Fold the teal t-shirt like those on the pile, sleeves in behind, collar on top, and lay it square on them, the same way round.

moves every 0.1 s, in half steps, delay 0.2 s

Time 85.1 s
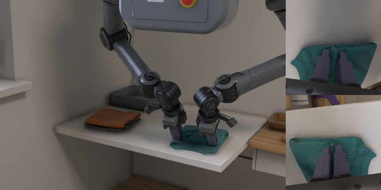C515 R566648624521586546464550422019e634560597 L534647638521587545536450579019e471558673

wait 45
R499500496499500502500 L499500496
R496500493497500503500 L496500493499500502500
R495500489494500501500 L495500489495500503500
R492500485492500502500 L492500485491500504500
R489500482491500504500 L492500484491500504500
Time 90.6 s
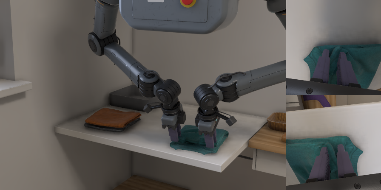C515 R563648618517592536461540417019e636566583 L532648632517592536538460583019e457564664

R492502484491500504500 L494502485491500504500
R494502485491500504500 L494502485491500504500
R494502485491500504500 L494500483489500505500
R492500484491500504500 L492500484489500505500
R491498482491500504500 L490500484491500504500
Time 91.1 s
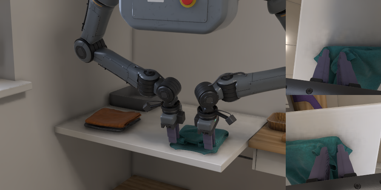C515 R561648614513595528460531414019e635571570 L530648628512595528540470586019e446569652

R492496484491500504500 L492496485492500502500
R494492491491500504500 L497492488492500502500
R497490495493500504500 L499490494493500504500
R499484496493500504500 L499484496493500504500
R500474500495500503500 L500476498493500504500
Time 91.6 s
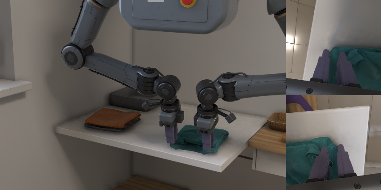C515 R559647611509598519459521411019e628576555 L528647624509598519541479589019e439572638

R500470498494500501500 L498470500495500503500
R500468500496500501500 L500468502496500501500
R500474502496500501500e451510461 L501474504498500500500
R503482503e461508477 L500482502498500500500
hold
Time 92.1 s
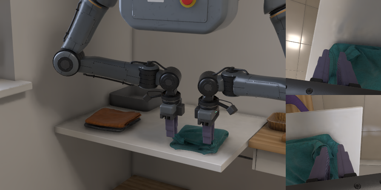C515 R559640610506599514459515410019e615579540 L528640624506599513542485590019e435574624

hold
hold
hold
R501498506500500500497 L505498505500500502497
R503498512500500500494 L511498510500500500494
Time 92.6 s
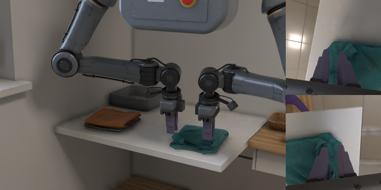C515 R559638610506599513459515410019e613580539 L528638624506599513542486590019e435574623

R505498521502500500500 L517498518
R505498530502500500490 L521496526502500500490
R509496537502500500500 L524496529504500499500
R512498538504500499494 L525496533504500499500
R511498536 L523498533504500499500
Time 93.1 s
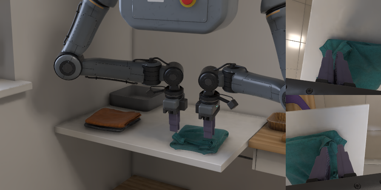C515 R561638616506599514459515410008e609581540 L532637628506599514542485590008e439577620

R513500536 L522500531
R513504536502500500500 L519504534
R515508535 L517510535500500500503
R517514535 L519514534500500500503
R515518533 L514520532500500500503
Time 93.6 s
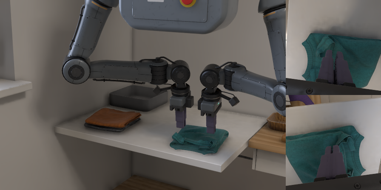C515 R564638626507598516459518411002e607583545 L538638638507599516542483589008e445580617

R510520522 L508520523502500500503
R505520511 L505520511502500500503
R502522500 L499520502500500500503
R499522494 L499520494500500498503
R496518491 L496518491500500500495
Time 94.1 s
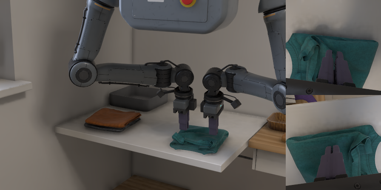C515 R567644632507598516459518411002e611582551 L540643644507598516542483589008e448581617

R495512489 L494514491500500500500
R495508487 L495508487
R492504484 L491504482
R491502480 L491502480
R490502478 L490502478
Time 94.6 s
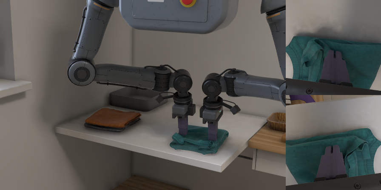C515 R566647629507598516459518411002e615581552 L539647641507598516542483589002e446580619

R490502478 L490502478
R491502480 L491502480
R491504480 L491504482
R491504482 L491504482
R491504482 L493504479
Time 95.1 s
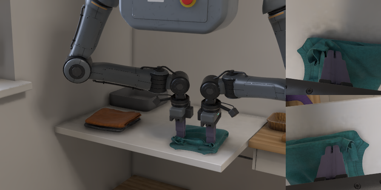C515 R563648623507598516459518411002e619580552 L536647635507598516542483589002e443578623

R491504482 L491504482
R491504482 L492504484
R491504482 L491504482
R494504483 L493504481
R494504483 L492504484
